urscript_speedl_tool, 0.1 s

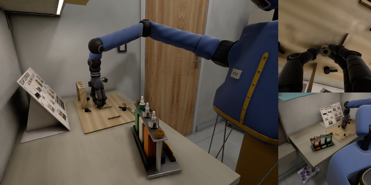R -267 370 893, 0 100 -1, 71 0 -70, 23, tips 0 -23 176, 15 22 177, -15 23 178. Base. Camera 401, 0 31 95, 100 0 0

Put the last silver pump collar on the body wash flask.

speedl(in_tool([0.005, 0.019, -0.060, 0.05, -0.02, -0.18]), a=5)
rq_move(241)
set_thumb([0.000, 0.000, 0.000])
set_index([0.000, 0.000, 0.000])
set_middle([0.000, 0.000, 0.000])
set_base([0.000, 0.000, 0.00])
